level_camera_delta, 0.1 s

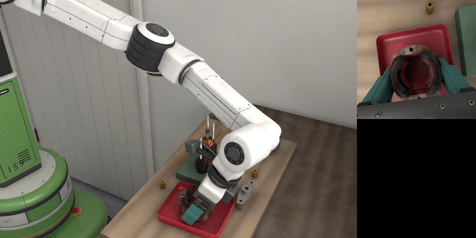R 24 634 611, -41 89 20, 44 0 90, 76. Camera 677, -1 54 84, 100 3 0

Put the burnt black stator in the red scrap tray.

R500500500500500500514
